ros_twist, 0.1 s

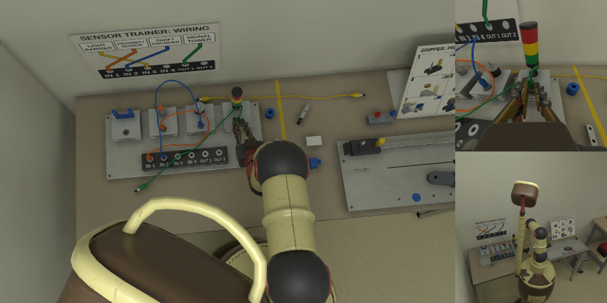R 544 246 92, 72 46 -51, 51 -86 -6, 14. Camera 78 146 1485, 25 8 -96, 30 -95 0

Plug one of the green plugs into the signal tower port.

twist: {linear: {x: 0.000, y: 0.001, z: 0.000}, angular: {x: 0.00, y: 0.00, z: 0.00}}
gripper: {position: 0.024}
